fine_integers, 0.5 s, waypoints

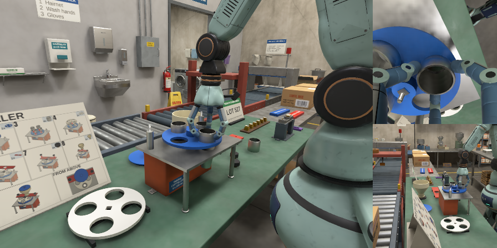R 314 -53 202, 1 2 -100, -25 97 1, 50, tips 0 -32 146, 29 17 146, -29 17 146. Base. Camera 101 548 426, 41 -86 -30, -90 -44 2
31404,-5303,20157,-3880,31058,259,5014,0,-3161,14597,2937,1700,14613,-2900,1709,14610,0,0,0

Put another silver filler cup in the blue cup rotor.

31448,-5282,19837,-3875,31044,252,5087,0,-3369,14605,3094,1749,14612,-3061,1766,14614,22,-8,-1
